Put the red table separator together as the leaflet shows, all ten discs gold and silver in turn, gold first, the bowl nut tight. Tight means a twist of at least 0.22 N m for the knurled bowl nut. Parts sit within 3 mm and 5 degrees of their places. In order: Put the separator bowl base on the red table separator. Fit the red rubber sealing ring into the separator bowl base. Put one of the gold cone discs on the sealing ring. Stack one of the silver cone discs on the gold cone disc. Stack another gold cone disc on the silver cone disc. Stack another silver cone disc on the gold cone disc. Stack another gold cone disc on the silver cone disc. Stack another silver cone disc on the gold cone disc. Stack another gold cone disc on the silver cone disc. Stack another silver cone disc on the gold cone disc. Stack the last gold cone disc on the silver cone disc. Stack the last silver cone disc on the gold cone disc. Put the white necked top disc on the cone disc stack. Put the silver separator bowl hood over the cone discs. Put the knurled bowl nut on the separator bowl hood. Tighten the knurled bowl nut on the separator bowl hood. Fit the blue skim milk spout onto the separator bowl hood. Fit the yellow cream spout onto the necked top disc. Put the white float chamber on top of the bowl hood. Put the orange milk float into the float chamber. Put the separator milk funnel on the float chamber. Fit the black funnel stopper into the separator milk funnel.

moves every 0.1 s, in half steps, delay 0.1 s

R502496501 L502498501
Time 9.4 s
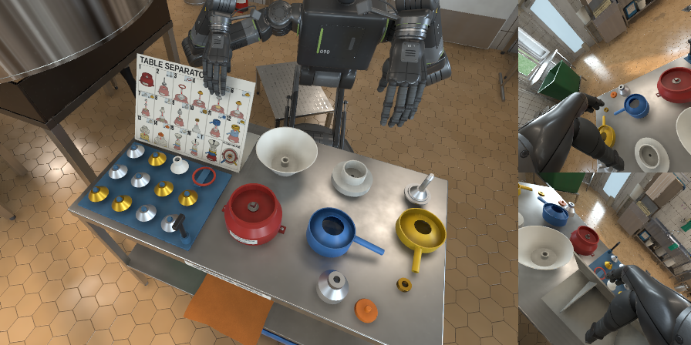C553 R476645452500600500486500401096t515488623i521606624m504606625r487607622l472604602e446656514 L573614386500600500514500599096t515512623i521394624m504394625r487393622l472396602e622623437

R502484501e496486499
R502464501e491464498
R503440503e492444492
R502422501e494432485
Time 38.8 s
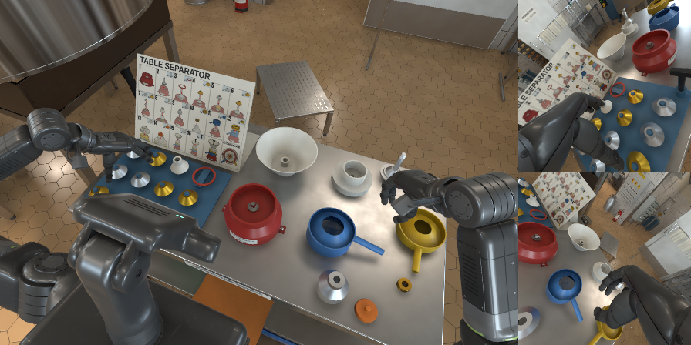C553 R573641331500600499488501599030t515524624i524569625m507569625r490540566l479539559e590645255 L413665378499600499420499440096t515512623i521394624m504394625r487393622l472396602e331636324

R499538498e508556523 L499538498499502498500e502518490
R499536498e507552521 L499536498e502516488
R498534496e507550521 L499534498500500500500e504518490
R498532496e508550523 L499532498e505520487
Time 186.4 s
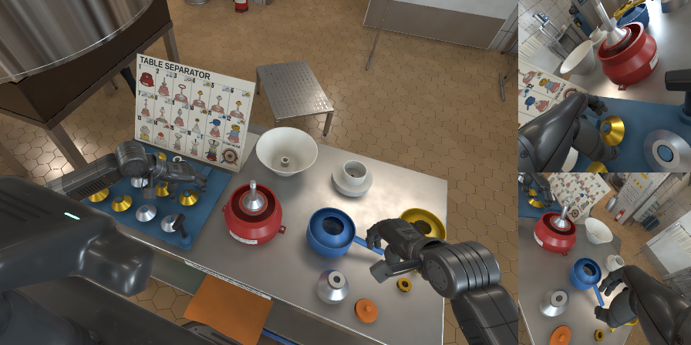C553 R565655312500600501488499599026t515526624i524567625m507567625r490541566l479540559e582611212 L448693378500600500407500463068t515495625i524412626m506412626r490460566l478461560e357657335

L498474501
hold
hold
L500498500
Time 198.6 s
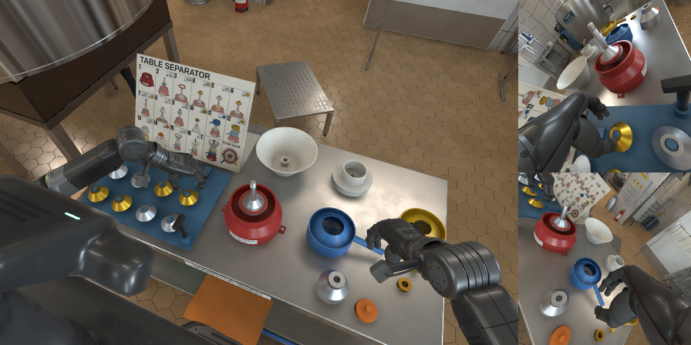C553 R565655312500600501488499599026t515526624i524567625m507567625r490541566l479540559e582611212 L450686378500600500402500481043t515482625i524425625m506424625r490460566l479461559e360654339

L491498499500482500500t500512500i500487500m500488500
L490498498499478498500t500510500
L492502497499480498500
L493506499500484500500
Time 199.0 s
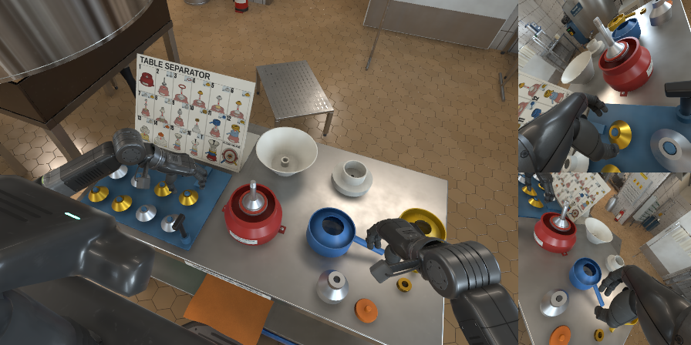C553 R565655312500600501488499599026t515526624i524567625m507567625r490541566l479540559e582611212 L449686378500600500405500470065t515493625i524412626m506413625r490460566l479461559e358654338

L496506500500490500500
L497502499
hold
hold
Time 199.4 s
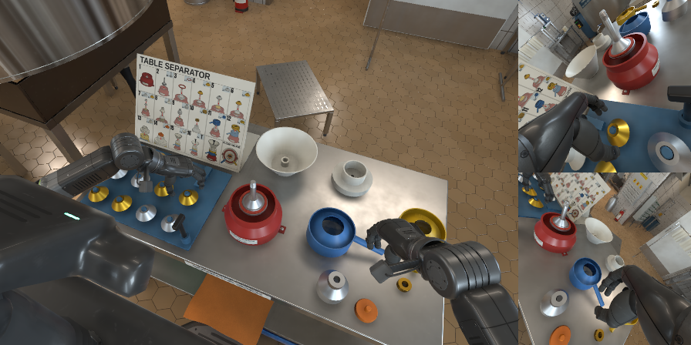C553 R565655312500600501488499599026t515526624i524567625m507567625r490541566l479540559e582611212 L448687377501600500407500463069t515495625i524411625m506412625r490460566l479461559e357655336

L500512500
L500526500501500502500
L500534500
L498536501
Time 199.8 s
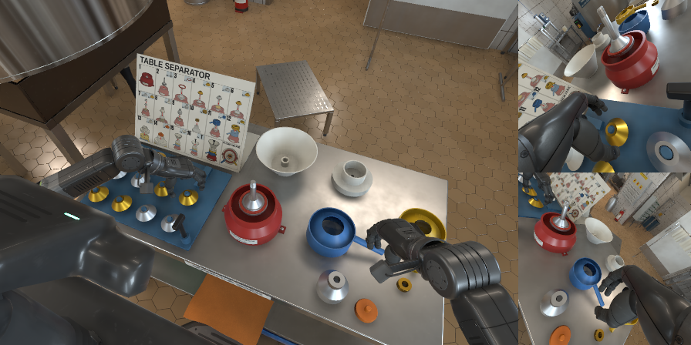C553 R565655312500600501488499599026t515526624i524567625m507567625r490541566l479540559e582611212 L448690377500600500407500463069t515495625i524411625m506412625r490460566l479461559e357655336

L498532501
L500524500
L500514500
hold
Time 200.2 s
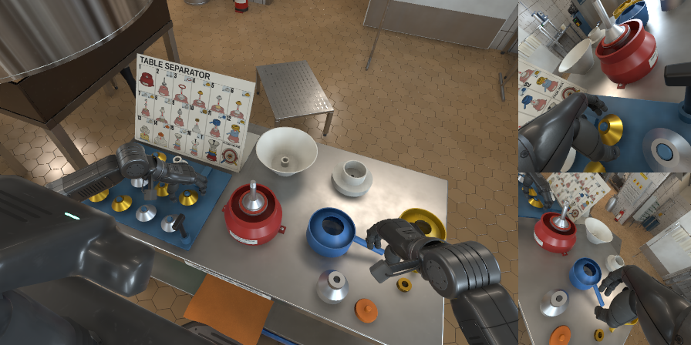C553 R565655312500600501488499599026t515526624i524567625m507567625r490541566l479540559e582611212 L448696378500600500407500463069t515495625i524411625m506412625r490460566l479461559e357658334

hold
hold
Lt500496500i500505500m500505501
hold
Lt500496500i500505500m500505500
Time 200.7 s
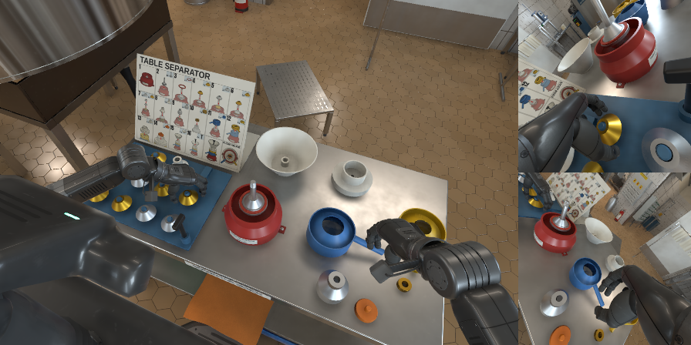C553 R565655312500600501488499599026t515526624i524567625m507567625r490541566l479540559e582611212 L448697378500600500407500463064t515494625i524414625m506414626r490460566l479461559e357658334

Lt500496500i500504500m500503500
hold
Lt500501500i501500500
Lt500498500i500501500m500502500r500500499l500500499
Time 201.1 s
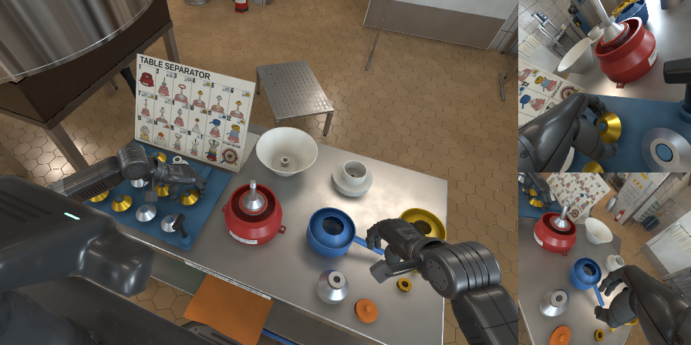C553 R565655312500600501488499599026t515526624i524567625m507567625r490541566l479540559e582611212 L448697378500600500407500463056t515490625i524419625m506418626r490460566l479461559e357658334

Lt500499500m500500499r499500500l501500500
Lt500498500i500502500m500501500r500500499
Lt500498500i500499500m500499500r500499500l500500501
Li500499500
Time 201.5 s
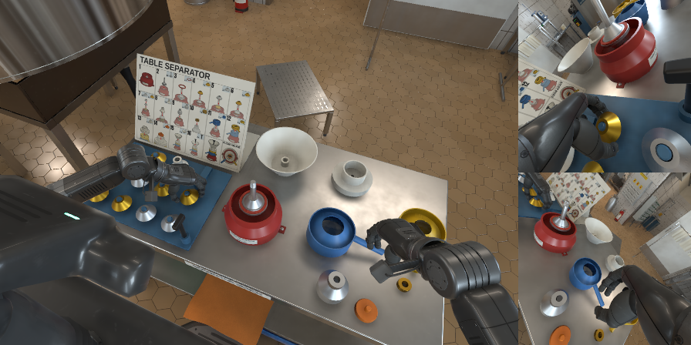C553 R565655312500600501488499599026t515526624i524567625m507567625r490541566l479540559e582611212 L448697378500600500407500463055t515489625i524419625m506419625r490460566l479461559e357658334

hold
hold
Lt500503500i500497500m500497500r500501500
Lt500507500i500493500m500493500
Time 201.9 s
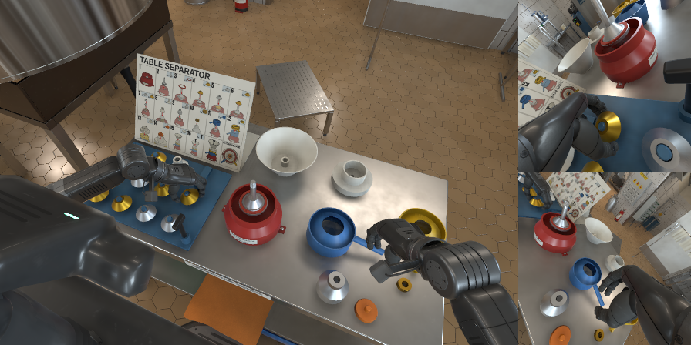C553 R565655312500600501488499599026t515526624i524567625m507567625r490541566l479540559e582611212 L448697378500600500407500463055t515488625i524418625m506418625r490459566l478461560e357658334

hold
hold
hold
hold
L500478500
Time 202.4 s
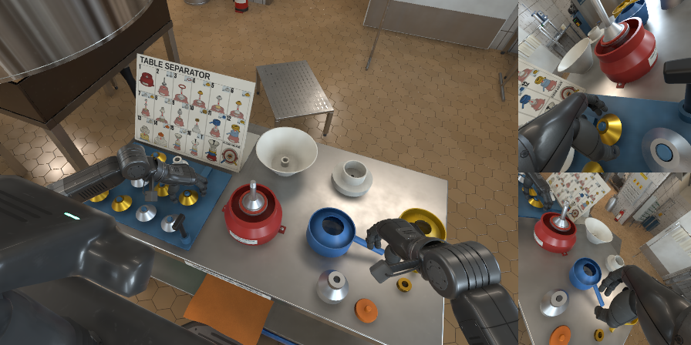C553 R565655312500600501488499599026t515526624i524567625m507567625r490541566l479540559e582611212 L448697378500600500407500463068t515495625i524412625m506412625r490460566l478461560e357658334

L500456500
L498450501
L497458499
L498476501
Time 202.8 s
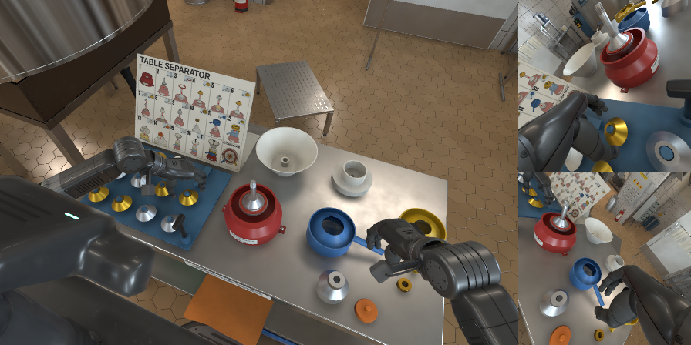C553 R565655312500600501488499599026t515526624i524567625m507567625r490541566l479540559e582611212 L448689378500600500407500463068t515495625i524412625m506412625r490460566l478461560e357656336

L498490501
L500498500
hold
hold
hold
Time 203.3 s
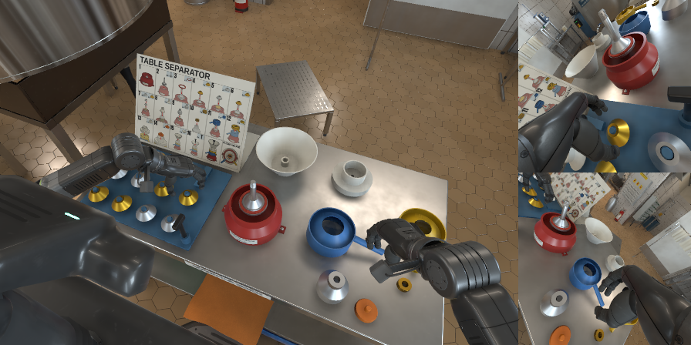C553 R565655312500600501488499599026t515526624i524567625m507567625r490541566l479540559e582611212 L448687378500600500407500463068t515495625i524412625m506412625r490460566l478461560e357655337

L498512501
L498526501
L498534501
L498536501
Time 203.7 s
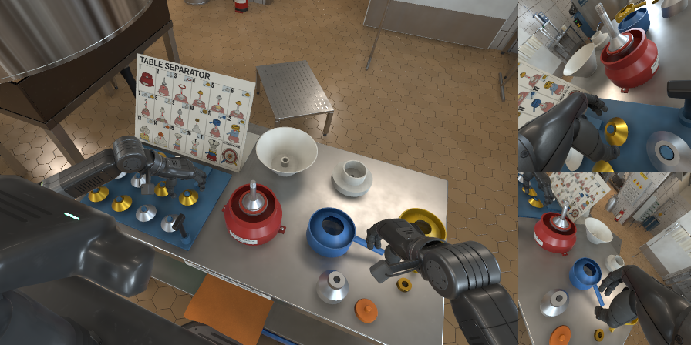C553 R565655312500600501488499599026t515526624i524567625m507567625r490541566l479540559e582611212 L448691378500600500407500463068t515495625i524412625m506412625r490460566l478461560e357655336

L499530498
L499524498
L498514501
hold
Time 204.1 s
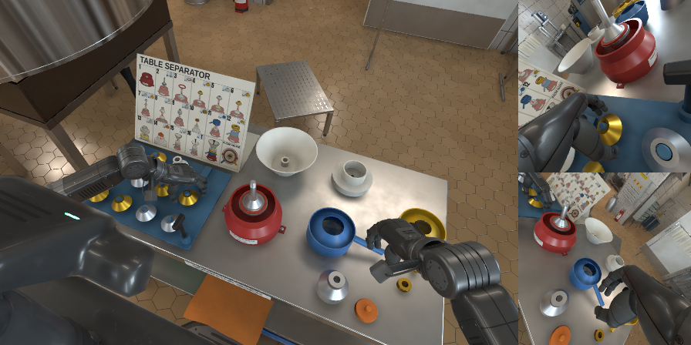C553 R565655312500600501488499599026t515526624i524567625m507567625r490541566l479540559e582611212 L448697377500600500407500463068t515495625i524412625m506412625r490460566l478461560e357658334

hold
L500498500
Lt500498500i500502500m500503500
Lt500496500i500505500m500505500
L502498499m500505500
Lt500496500i500505500m500504500
L500498500
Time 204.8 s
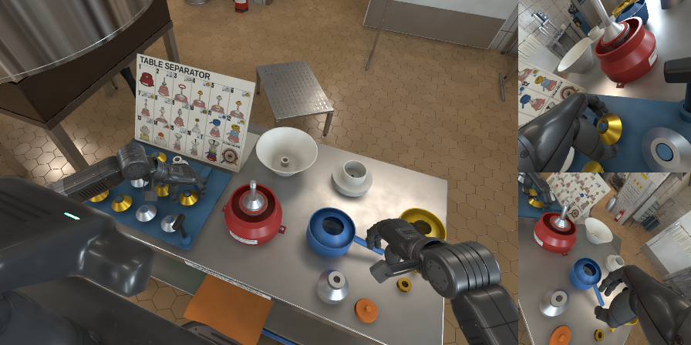C553 R565655312500600501488499599026t515526624i524567625m507567625r490541566l479540559e582611212 L448697378500600500407500463061t515492625i524416625m506416625r490460566l478461560e357658334

Lt500501500i500501500m500501500
Lt500498500i500501500m500502500r500499499l501500499
Lt500499500m500501500r500499500l501500500
Lt500498500i500502500m500501500
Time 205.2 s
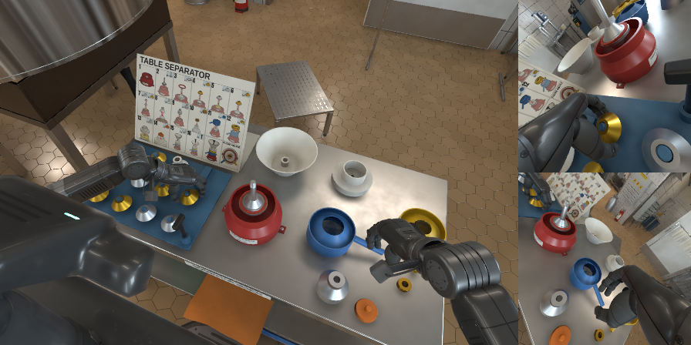C553 R565655312500600501488499599026t515526624i524567625m507567625r490541566l479540559e582611212 L448697378500600500407500463057t515490625i524418625m506418625r490460566l479461560e357658334

Lt500498500m500501500r500500499l500500499
Lt500503500i500495500m500495500r500501500l499500500
Lt500506500i500491500m500492500l500500501
Lt500506500r500500501l500500501
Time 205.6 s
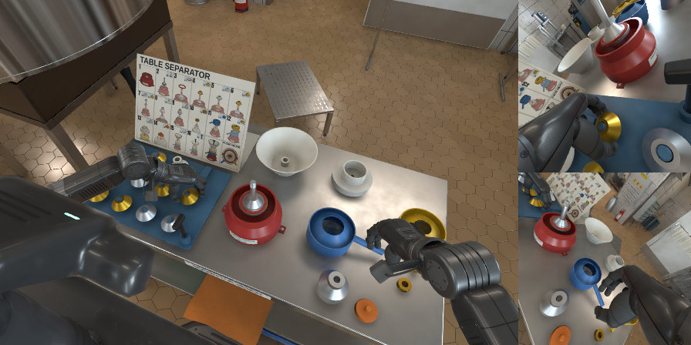C553 R565655312500600501488499599026t515526624i524567625m507567625r490541566l479540559e582611212 L448697378500600500407500463055t515489625i524419626m506418625r490460565l479461559e357658334

hold
hold
hold
L498478501
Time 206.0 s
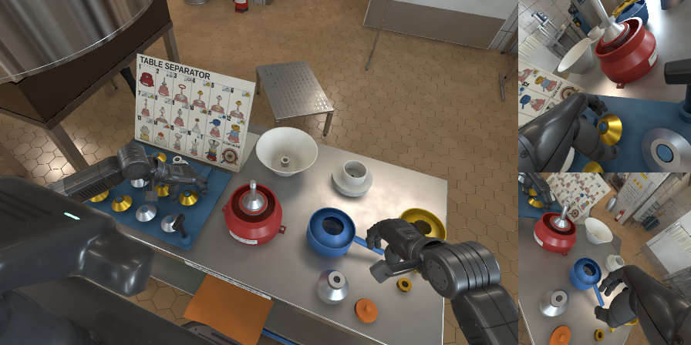C553 R565655312500600501488499599026t515526624i524567625m507567625r490541566l479540559e582611212 L448697378500600500407500463068t515495625i524411625m506412625r490460566l478461560e357658334

L498458501
L498450501
L497458499
L497474499
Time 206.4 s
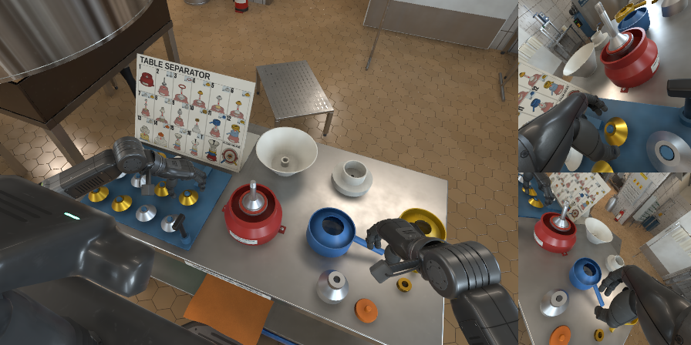C553 R565655312500600501488499599026t515526624i524567625m507567625r490541566l479540559e582611212 L448689378500600500407500463068t515495625i524411625m506411625r490460566l478461560e357656336

hold
L500498500
hold
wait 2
L498512501
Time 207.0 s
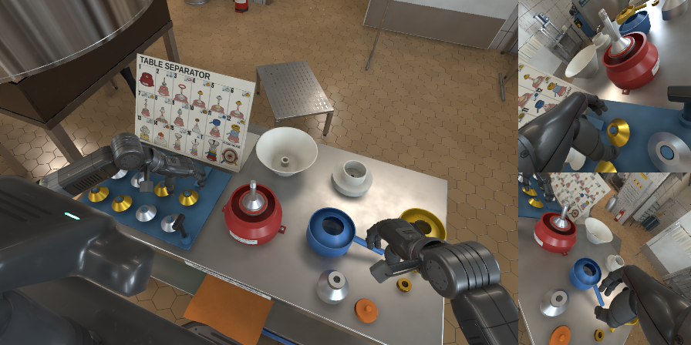C553 R565655312500600501488499599026t515526624i524567625m507567625r490541566l479540559e582611212 L448687378500600500407500463068t515495625i524411625m506411625r490460566l478461560e357655337

L498526501
L500534500
L500536500
L500532500
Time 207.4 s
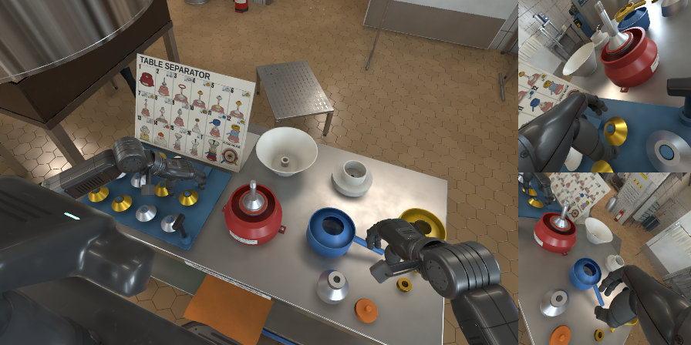C553 R565655312500600501488499599026t515526624i524567625m507567625r490541566l479540559e582611212 L448692378500600500407500463068t515495625i524411625m506411625r490460566l478461560e357656335

L498524501
L498514501
hold
hold
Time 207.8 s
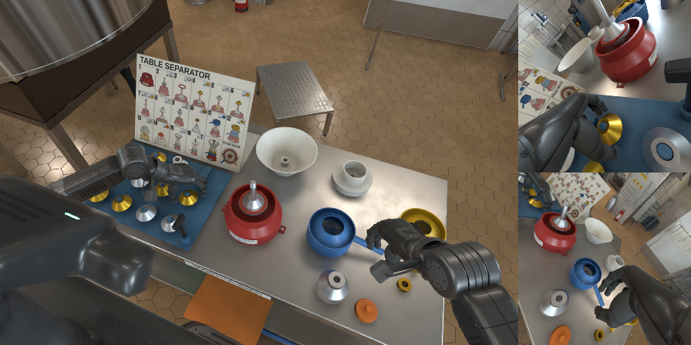C553 R565655312500600501488499599026t515526624i524567625m507567625r490541566l479540559e582611212 L448697378500600500407500463068t515495625i524411625m506411625r490460566l478461560e357658334

hold
L499496498t500496500i500505500m500505500
hold
L500498500i500505500m500505500
Lt500497500i500504500m500503500
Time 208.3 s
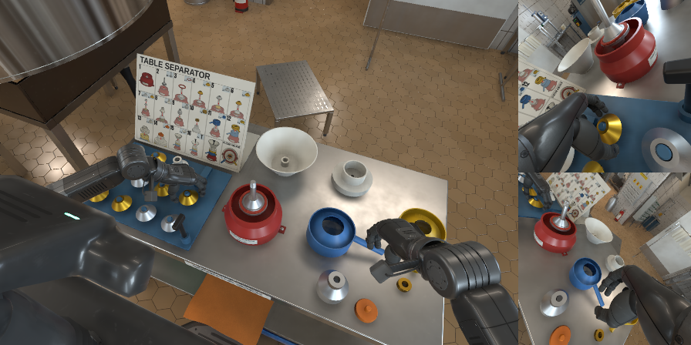C553 R565655312500600501488499599026t515526624i524567625m507567625r490541566l479540559e582611212 L448697377500600500407500463061t515492625i524416625m506416625r490460566l478461560e357658334

Lt500497500
Lt500497500
Li500501500m500502500r500500499l500500499
Lm500501500r499500500
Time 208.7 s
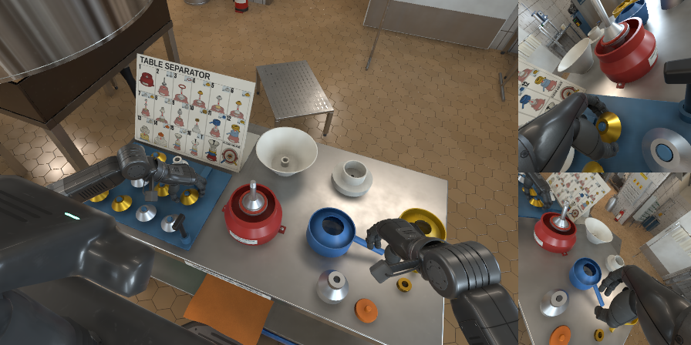C553 R565655312500600501488499599026t515526624i524567625m507567625r490541566l479540559e582611212 L448697378500600500407500463055t515489625i524419625m506418626r490460566l478461560e357658334

Lt500498500i500501500m500502500r500500499
Lt500504500i500495500m500495500r500500501l501500500
Lt500507500i500492500m500492500
hold
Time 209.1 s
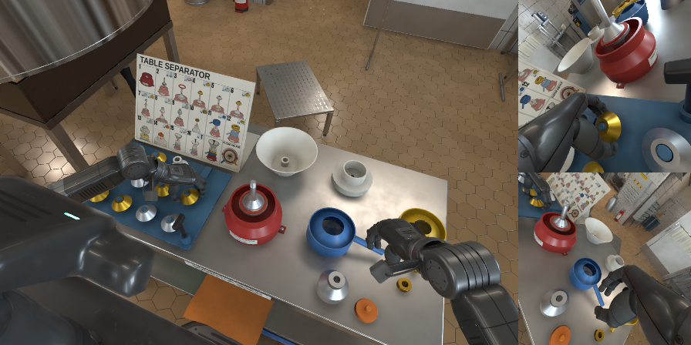C553 R565655312500600501488499599026t515526624i524567625m507567625r490541566l479540559e582611212 L448697378500600500407500463059t515490625i524416626m506417626r490460566l479461559e357658334

hold
hold
hold
L498478501
L498458501
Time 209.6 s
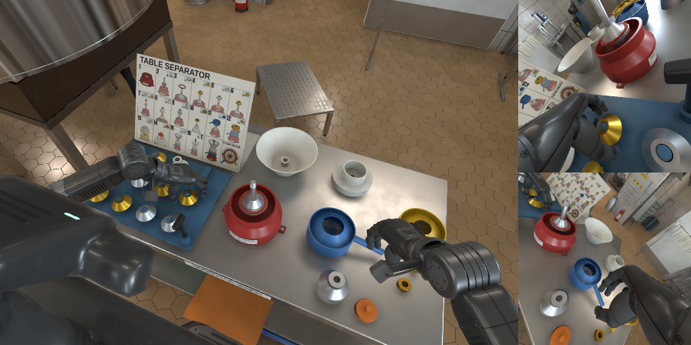C553 R565655312500600501488499599026t515526624i524567625m507567625r490541566l479540559e582611212 L448697378500600500407500463068t515495625i524411626m506412626r490460566l479461559e357658334

L498450501
L499458498
L498474501
hold
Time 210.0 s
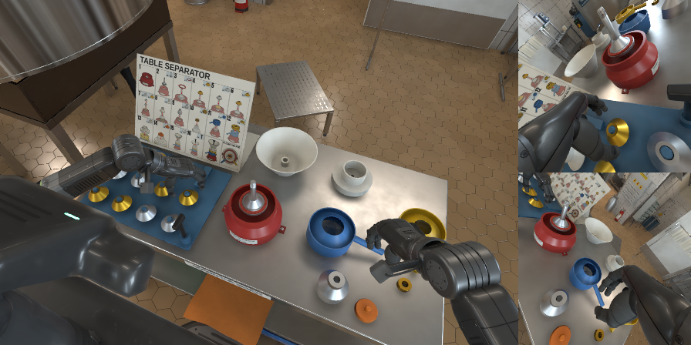C553 R565655312500600501488499599026t515526624i524567625m507567625r490541566l479540559e582611212 L448688377500600500407500463068t515495625i524411626m506411626r490460566l479461559e357655336

hold
hold
L500512500
L500526500
L499534498
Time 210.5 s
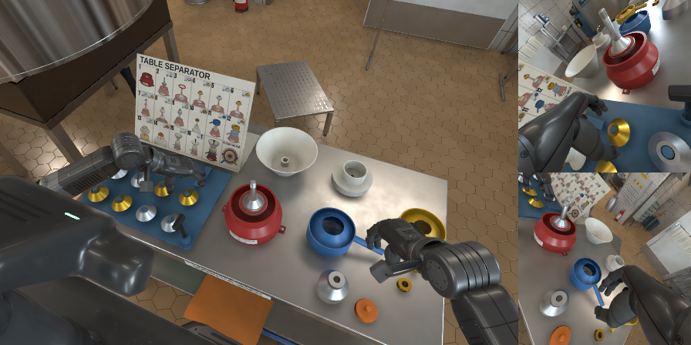C553 R565655312500600501488499599026t515526624i524567625m507567625r490541566l479540559e582611212 L448688378500600500407500463068t515495625i524411626m506411626r490460566l479461559e357655336

L499534498499500498500
L499532498
L500526500
L498514501
